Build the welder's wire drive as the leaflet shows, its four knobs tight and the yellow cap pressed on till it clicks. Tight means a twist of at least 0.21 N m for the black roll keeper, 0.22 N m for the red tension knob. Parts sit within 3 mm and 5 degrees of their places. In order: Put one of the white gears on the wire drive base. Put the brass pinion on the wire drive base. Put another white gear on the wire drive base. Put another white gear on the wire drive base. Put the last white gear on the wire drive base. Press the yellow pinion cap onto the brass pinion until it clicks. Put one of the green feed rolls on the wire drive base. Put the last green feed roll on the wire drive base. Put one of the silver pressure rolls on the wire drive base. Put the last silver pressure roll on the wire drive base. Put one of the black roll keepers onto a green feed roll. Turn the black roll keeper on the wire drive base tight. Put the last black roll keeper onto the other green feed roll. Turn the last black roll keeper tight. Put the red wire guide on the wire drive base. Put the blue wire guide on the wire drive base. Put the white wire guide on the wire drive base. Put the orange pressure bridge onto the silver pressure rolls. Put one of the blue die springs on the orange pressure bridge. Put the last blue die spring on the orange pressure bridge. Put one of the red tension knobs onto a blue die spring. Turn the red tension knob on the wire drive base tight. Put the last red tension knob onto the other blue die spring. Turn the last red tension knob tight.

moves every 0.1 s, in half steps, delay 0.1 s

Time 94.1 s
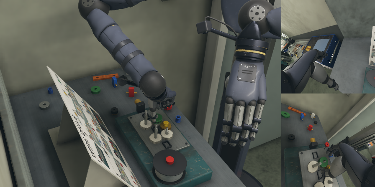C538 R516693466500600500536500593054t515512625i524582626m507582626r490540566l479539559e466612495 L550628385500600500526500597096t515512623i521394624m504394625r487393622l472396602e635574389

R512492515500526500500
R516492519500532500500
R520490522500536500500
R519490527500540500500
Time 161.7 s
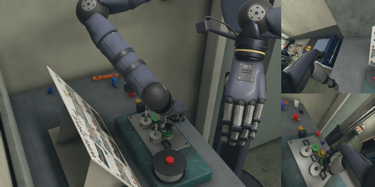C538 R523694450500600499549501587025t516526625i524566625m506566625r490541559l478540553e467608478 L550628385500600500526500597096t515512623i521394624m504394625r487393622l472396602e635574389

R502498499501386502500i500501500
R500500500499386503500
R500500500499388503500t499499500r500500501l500500501e533502437
R500500500501388502500i500500501r500500502l500500502
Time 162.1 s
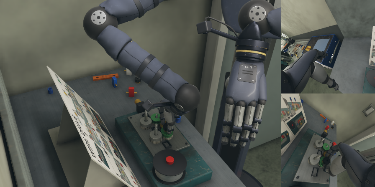C538 R524694449501600499470501595028t515526624i524568625m506569625r490541559l478540553e474611464 L550628385500600500526500597096t515512623i521394624m504394625r487393622l472396602e635574389

R499498498501386502500t500502501i500498501m500496500r500500507l501499506
R499498498499386503500t500503501i500497501m500495500
R500500500499394503500t500504500i500495500m500495500
R501500502501436502500t500501500i500494500m500495500
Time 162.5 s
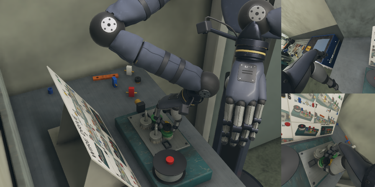C538 R523694449500600499410501543024t515526625i524566626m506566625r490540566l479539559e479610454 L550628385500600500526500597096t515512623i521394624m504394625r487393622l472396602e635574389

R501498502500486500500i500496500m500501500
R500500500500544500500t500509498i499496498m500497498r500500499
R502500499500588500500t501517495i499493497m500494497r500500497l500500498
R502500499500608500500l501500497
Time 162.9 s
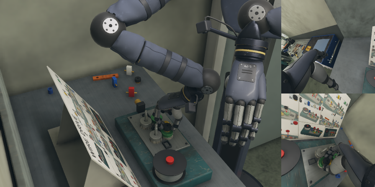C538 R523694449500600500411500546021t514528624i524564626m506564625r490540566l479539559e480610453 L550628385500600500526500597096t515512623i521394624m504394625r487393622l472396602e635574389

R500500500499612498500t503516496i499492498m500493498r500500497
R498500501499612498500t503517495i498490497m499491497r500500497l501500497
R501498502501610497500t503519494i498489497m499490496e469492551
R500500500501610497500r499500497l500500498
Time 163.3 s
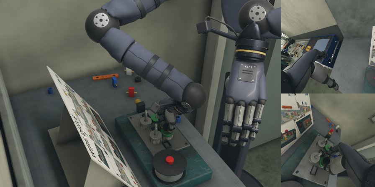C538 R523694449500600499473501596020t514529624i524564625m506564625r491540562l480539556e475612462 L550628385500600500526500597096t515512623i521394624m504394625r487393622l472396602e635574389

R500500500500610500500m500492497r499500497l500500498
R501498502500610500500l500500498
R501498502499604498500t503519494r500501497l500501498
R500500500499566498500
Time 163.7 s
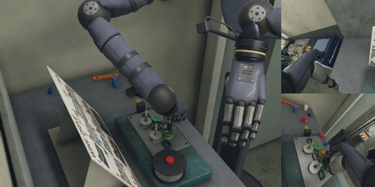C538 R523694449500600500552500586019t515529624i525563626m506563625r490540559l479539553e469610475 L550628385500600500526500597096t515512623i521394624m504394625r487393622l472396602e635574389

hold
Rm500491496r500501499l500501499
hold
Rt502515496i498492498m500493498
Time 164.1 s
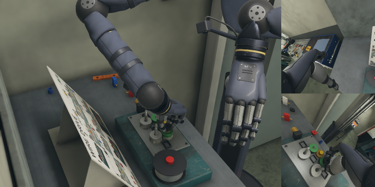C538 R523694449500600500567500574019t515529624i525563626m506563625r490541557l479540552e466608481 L550628385500600500526500597096t515512623i521394624m504394625r487393622l472396602e635574389

Rt500505499i499497499m500498499
R501498502500490500500t500499500i500501500m500501500r500499500l500499501e500496489
R501500502498452501500t500498500i500502500m500502500e511502461
R500500500498412501500t500497500i500503500m500503500
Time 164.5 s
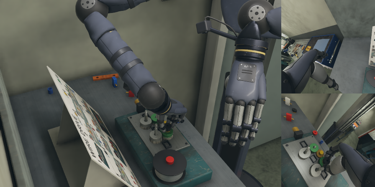C538 R523694450500600500562500578022t515527624i524564626m506565625r490541557l478540552e466608481 L550628385500600500526500597096t515512623i521394624m504394625r487393622l472396602e635574389

R502500499501392502500t499497500i500504500m500504500
R502500499501388502500
R502498499501388502500t500499500i500503500m500502500r500500502l501500502e534506433
R500498500501388502500m500501500r500501505l501498503
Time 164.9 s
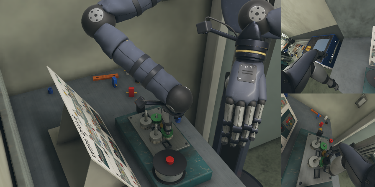C538 R524694449501600499490501599029t514524624i524568626m506569625r490541557l478540552e472611467 L550628385500600500526500597096t515512623i521394624m504394625r487393622l472396602e635574389

R500500500499388503500r500500505l501499505
R500500500499388503500t500505500i499494500m500496500r500499507l500500506
R500500500499388503500t500506500m500495500r500499505
R500500500500396500500i499493500m500495500
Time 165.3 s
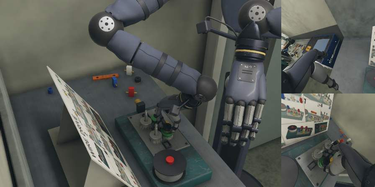C538 R523694449500600499420501560026t515526624i524567626m506567625r490540564l479539558e478611457 L550628385500600500526500597096t515512623i521394624m504394625r487393622l472396602e635574389

R501500502500436500500t500500499i500493500m500498500
R501500502500486500500t500505499i500496499m500498499
R500500500500544500500t500513496i499493497m500495497r500500498l501500498e502488488
R502500499500588500500t501521494i498491496m500491496r500500497
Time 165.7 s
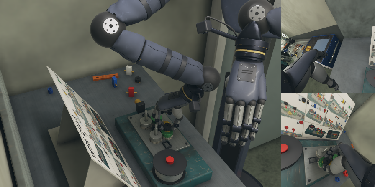C538 R523694450501600500405501531022t516527624i524563626m506565625r490540566l478539560e480610453 L550628385500600500526500597096t515512623i521394624m504394625r487393622l472396602e635574389

R502500499501608502500t501515496i499494498m500495498l501500497
R501498502502612499500t503515496i498492498m499493498r500500497l501500497
R501498502501612497500t503517495i498491497m499492497r500500497e469496547
R501500502499612498500t503519494i498489496m499491496r500500497l500500498e467500558
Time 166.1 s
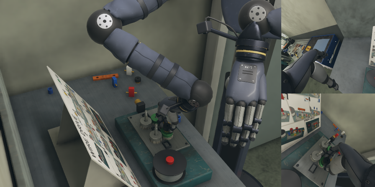C538 R523694449500600500454500589020t514529624i524564626m506565625r490540562l479539556e477610457 L550628385500600500526500597096t515512623i521394624m504394625r487393622l472396602e635574389

R501500502500610500500m500492497r500500497l500500498
R501498502499610498500t503519494i498490497l500500498
R503498501499610498500r500501497l500501498
R503498501499602498500t502514496i498493498m500494498r500501498l500500499
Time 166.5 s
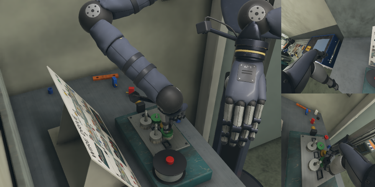C538 R523694449500600500534500594019t515529624i524563625m506564625r491540559l479539554e470609470 L550628385500600500526500597096t515512623i521394624m504394625r487393622l472396602e635574389

R501498502499564498500t500505499i500497499m500498499r500500501
R500498500500514500500t499499500i501500500m500501500l500499501
R502500499500454500500t500498500i500502500m500502500e511504463
R502500499500410500500t501497500i500504500m500503500
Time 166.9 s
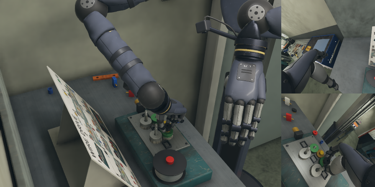C538 R523694450500600500563500578022t514527624i525564626m506565625r491540559l479539553e466608480 L550628385500600500526500597096t515512623i521394624m504394625r487393622l472396602e635574389

R502500499500392500500m500503500
R502500499501388502500m500501500
R500500500499386503500i500502500m500501500r500500502l501500502e535506430
R498498501499386503500t500499500m500501500
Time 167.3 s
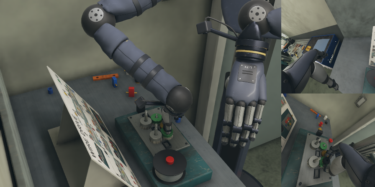C538 R524694449501600500490500600028t515525624i525567625m506568625r491540560l479539554e472611467 L550628385500600500526500597096t515512623i521394624m504394625r487393622l472396602e635574389

R498498501499386503500i499502500l500500502
R500500500501386502500t500504500i499495500m500496500r499500505l500500504
R499500498501386502500l500500504
R499498498499396503500t500505500i500494500m500496500
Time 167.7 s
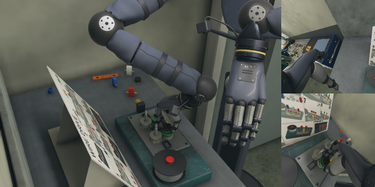C538 R524694450501600500420501560025t515526624i524567626m506567625r490540564l479539558e478611456 L550628385500600500526500597096t515512623i521394624m504394625r487393622l472396602e635574389

R500498500499436503500t500499500i500499500
R500500500500486500500t500507498i499496499m500498499r500501499l500500499
R501500502500544500500t501515496i499493498m500494498r500500497l500500498
R501500502500588500500t501521494i499490497m500492497l501500497
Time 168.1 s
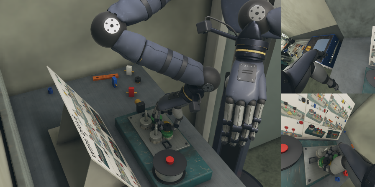C538 R523694449501600500405501531022t515527624i524564626m506565625r490540565l479539559e481609452 L550628385500600500526500597096t515512623i521394624m504394625r487393622l472396602e635574389

R500500500502608499500r500500497e482506531
R500500500502610499500t503520494i498489497m500491497r500500497l501501497
R501500502500610500500m500490496r500500497
R501500502499610498500t504519494r500500497l500500498
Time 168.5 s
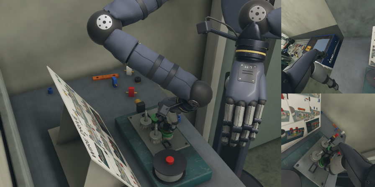C538 R523694449500600500454500589020t514529624i524564626m506565625r490540561l479539555e477611458 L550628385500600500526500597096t515512623i521394624m504394625r487393622l472396602e635574389

R501500502499612498500r500501497l500500498
R501500502499612498500e464486568
R501500502499610498500r500501498l500501498
R501498502499602498500
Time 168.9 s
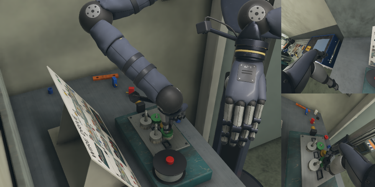C538 R523694449500600500534500594020t514529624i524563626m507564625r490541558l479540553e470610471 L550628385500600500526500597096t515512623i521394624m504394625r487393622l472396602e635574389

R500498500500564500500
R500500500500524500500t504520494m499491497r500501499l500501499
R502500499
hold
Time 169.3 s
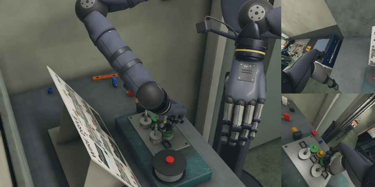C538 R523694449500600500568500573020t514529624i524563626m506564625r490541557l478541552e466608481 L550628385500600500526500597096t515512623i521394624m504394625r487393622l472396602e635574389

Rr499501499l500501499
hold
Rt502510497i499495498m500496498
R500500500500496500500t500501500i501500500m500499500r501499501l500499501
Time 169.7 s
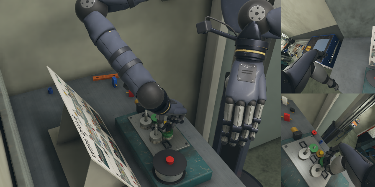C538 R523694449500600500568500574020t515529624i524563626m506564625r490542556l478542551e466608481 L550628385500600500526500597096t515512623i521394624m504394625r487393622l472396602e635574389

R500500500500472500500t500499500i500502500m500501500
R502500499500430500500t500498500i500503500m500503500e518510448
R500500500500400500500t500497500i499504500m500504500
R502500499500390500500t500497500m500504500
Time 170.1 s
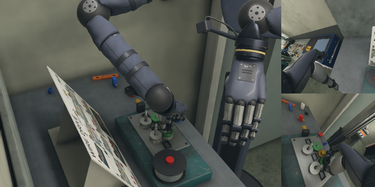C538 R523694449501600499539500592025t515526625i524566626m506566625r491541557l478541552e468609476 L550628385500600500526500597096t515512623i521394624m504394625r487393622l472396602e635574389

R502500499499388503500t500498500i500504500m500502500r500500502l501500501e533508431
R501498502499388503500i500502500r500499504
R501498502501388502500l501498505
R501500502501388502500r499499506l500499504
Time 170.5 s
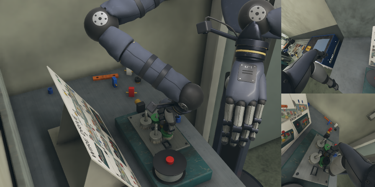C538 R523694449501600499460501592031t515524624i524570626m506569625r491541560l478541553e475611462 L550628385500600500526500597096t515512623i521394624m504394625r487393622l472396602e635574389

R500500500499388503500t500506500i500493500m500495500r499500506l500499506
R500500500498388501500e521486460
R500500500500414500500i500493499m500495500
R501498502501460502500t500500499i500498499
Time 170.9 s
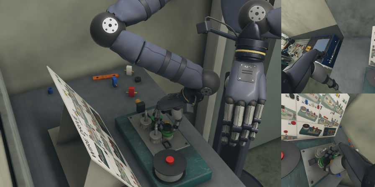C538 R523694449501600499409501542023t515527625i524565626m506566625r490540566l478539559e480610453 L550628385500600500526500597096t515512623i521394624m504394625r487393622l472396602e635574389

R500498500501516502500t500508498i499495499m500497499r500500499l501500499
R500500500500568500500t501516496i498492498m500494498r500500497l501500497
R500500500500602500500t502521494i498489497m500491496
R501500502500612500500r500500497l501500497
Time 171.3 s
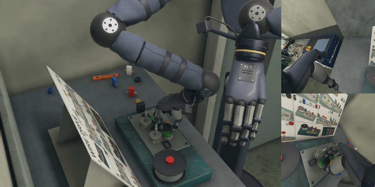C538 R523694449500600499416501554020t514529624i524564626m506564625r490540564l479539558e480610453 L550628385500600500526500597096t515512623i521394624m504394625r487393622l472396602e635574389

R501500502500612500500t503520494i498488497m500490496r500500497l501500498
R501500502499612498500l500500498
R501500502499610498500r500500497l500500498
R501500502499610498500
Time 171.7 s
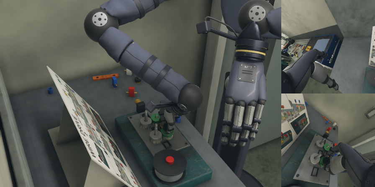C538 R523694449500600499484501599019t515529624i524563626m506564625r490540561l479539555e475611462 L550628385500600500526500597096t515512623i521394624m504394625r487393622l472396602e635574389

R500500500501610497500t503521493i498489496r500501497l500501498e467484569
R500500500499610498500
R500500500499584498500t501511497i499494498m500495498r500500499l500500499
R500500500499540498500t500499500i500500501m500499500r500499501l500499501
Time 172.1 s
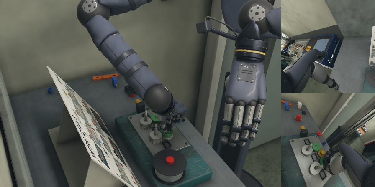C538 R523694449500600500559500580019t515529624i524563626m506564625r490541558l479540553e468609477 L550628385500600500526500597096t515512623i521394624m504394625r487393622l472396602e635574389

R500500500500484500500t500498500i500502500m500501500
R502500499498430501500t501497500i500503500m500502500r500500501
R502500499498398501500t500497500i500504500m500504500e527512427
R502500499500388500500t500496500i500506500m500505500r500500502l501500502
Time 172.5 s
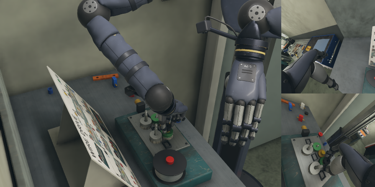C538 R524694449501600499540501592025t515525624i524566626m506566625r490540560l478539554e468609477 L550628385500600500526500597096t515512623i521394624m504394625r487393622l472396602e635574389

R500498500501388502500t500498500r500501503l500500503
R501498502501388502500t500499500i499502499r500500504l500500503
R500498500499386503500t500501500r500501503l500500503e531500443
R500500500499386503500r500500502
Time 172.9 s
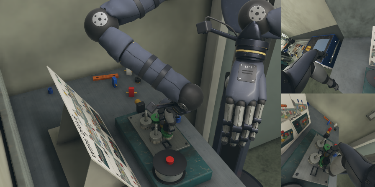C538 R524694449501600500470501595032t515523624i524570626m506570626r490540563l478539556e475612463 L550628385500600500526500597096t515512623i521394624m504394625r487393622l472396602e635574389

R499500498499388503500t500506500i500495500m500494500r500500502l501500502
R500500500501388502500
R500498500501412502500t500505500i500495500m500494500
Rt500500499i500495500m500499500
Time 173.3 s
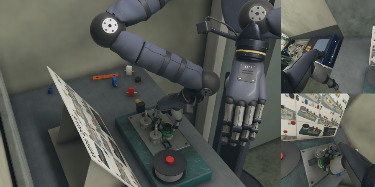C538 R523694449501600500406501534024t516527625i524566626m506566626r490540565l479539559e480610454 L550628385500600500526500597096t515512623i521394624m504394625r487393622l472396602e635574389

R501500502500516500500t499504499i500498500m500498499
R501500502500568500500t500512497i499495499m500494498r500500498l500500499
R500500500500600500500t501519495i499493497m499491496r500500497l500500497
R500500500500612500500t502519494i499492497m499491496
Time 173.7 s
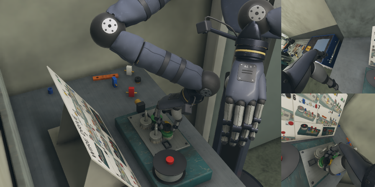C538 R523694449500600500416500554021t515528624i524564626m506564626r490540565l479539559e480611454 L550628385500600500526500597096t515512623i521394624m504394625r487393622l472396602e635574389

R501500502500612500500t503520494i499492497m500490496r500500497l501500497
R501500502499610498500r500500497e472496548
R501498502499610498500i498491497l501501498
R501498502499612498500r500500497l500500498
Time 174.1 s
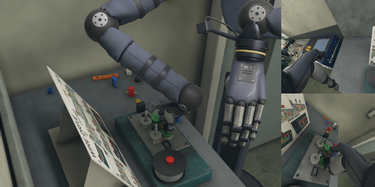C538 R523694449500600499483501599020t515529624i524564625m507564625r490540561l479539555e475612463 L550628385500600500526500597096t515512623i521394624m504394625r487393622l472396602e635574389

R501500502499612498500
R501500502499610498500t503519494r500501497l500500498e467482575
R500498500499584498500
R500498500499542498500
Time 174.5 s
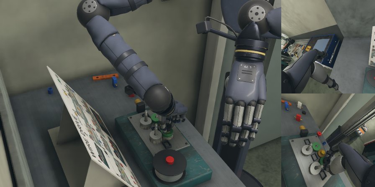C538 R523694449500600500560500580020t515529624i524564625m507564625r491541558l479540553e468609477 L550628385500600500526500597096t515512623i521394624m504394625r487393622l472396602e635574389

Rt504519494r499501499l500501499
R502498499500500500500
hold
Rr500501499l500501499
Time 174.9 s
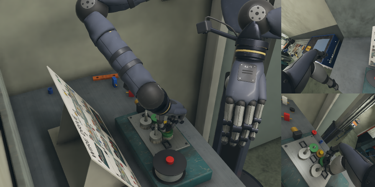C538 R523694449500600500568500574020t515529624i524564625m507564625r490542557l479541552e466608481 L550628385500600500526500597096t515512623i521394624m504394625r487393622l472396602e635574389

R501498502t501510498i499495499m499495498
R501500502500498500500t499500500i500499500m500499500r500499500l500499500
R501500502500472500500t500499500i500501500m500502500r500499501l500499501
R500500500500430500500t500498500i500503500m501503500
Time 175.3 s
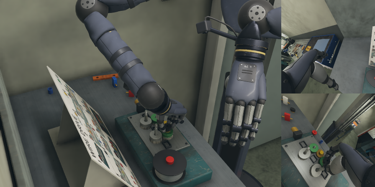C538 R523694449500600500566500575022t515527625i524564625m506565626r490541556l478541551e466608481 L550628385500600500526500597096t515512623i521394624m504394625r487393622l472396602e635574389

R500500500500400500500t500497500i500504500m500504500e528514429
R502500499500390500500m500503500
R502498499499388503500i500501500
R502498499499386503500i500501500m500501500r500500503l501500502
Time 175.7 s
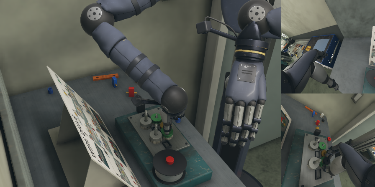C538 R523694449501600499500501600029t515524625i524568625m507569626r490541557l478540552e471611469 L550628385500600500526500597096t515512623i521394624m504394625r487393622l472396602e635574389

R500500500499386503500m500501500r500499504l501499505e533502442
R500500500501388502500
R500500500501388502500t500506500i500495500m500494500r500499507l500499506e529480441
R500500500499388503500i500495500m500494500r500500505e527472442
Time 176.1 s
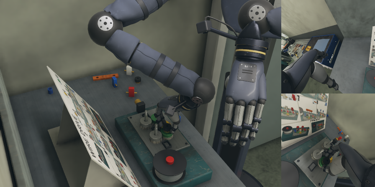C538 R524694450501600500426501568030t515524625i524569625m507569626r490540561l479539556e478612458 L550628385500600500526500597096t515512623i521394624m504394625r487393622l472396602e635574389

R500498500499414503500t500506500i500495500m500494500
R501498502501460502500t500500499i500495500m500499500
R500500500500518500500t500505498i500497499m500497498
R500500500500570500500t500513496i499494498m499493497r500500498l501500498
